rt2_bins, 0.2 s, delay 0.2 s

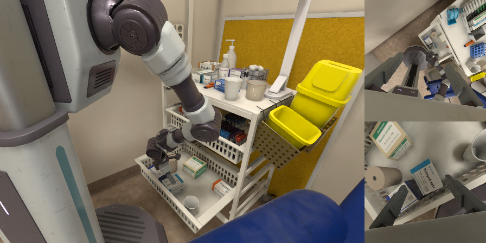R 346 -207 382, 28 -25 -93, -87 -48 -14, 93. L 499 -54 1145, 0 0 -100, 0 -100 0, 104. Camera -340 -365 1064, 88 13 -46, 16 -99 2

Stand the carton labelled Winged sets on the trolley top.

0 132 125 126 123 136 144 27 128 128 128 128 128 128 0
